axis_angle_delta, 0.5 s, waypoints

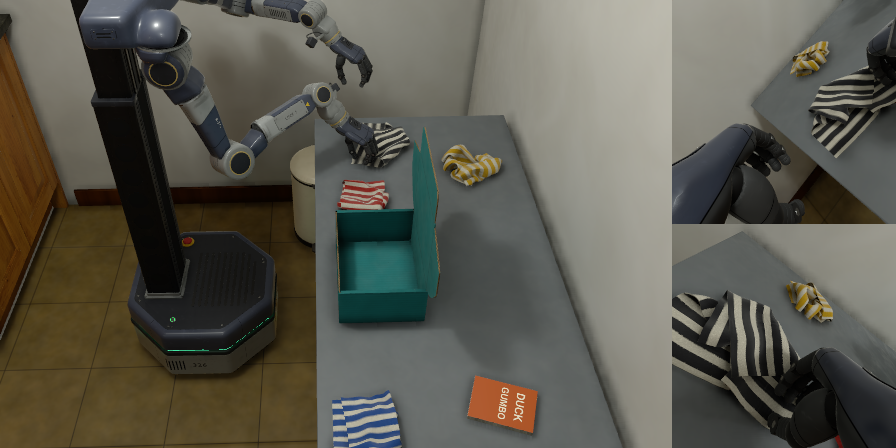R 546 -38 816, 4 -1 -100, 98 -19 4, 20, tips 15 30 124, 21 65 125, 4 65 125, -13 65 122, -27 67 109. L 531 213 908, 9 -3 -100, -94 34 -9, 43, tips 15 -18 124, 21 -75 125, 4 -76 126, -13 -76 122, -28 -78 109. Base. Camera 448 -1612 2044, 1 72 -69, 100 -2 0

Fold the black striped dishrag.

right position: -1.0 -2.0 -0.2; rotation: 0.00 0.01 1.00 10.6; gripper: 2.2; thumb: -0.1 -0.2 0.0; index: 0.0 -0.1 0.0; middle: 0.0 0.0 0.0; ring: 0.0 0.0 0.0; little: 0.0 0.0 0.0
left position: 0.0 0.0 0.0; gripper: 4.2; thumb: 0.0 0.0 0.0; index: 0.0 0.0 0.0; middle: 0.0 0.0 0.0; ring: 0.0 0.0 0.0; little: 0.0 0.0 0.0
base: 0.0 0.0 0.0
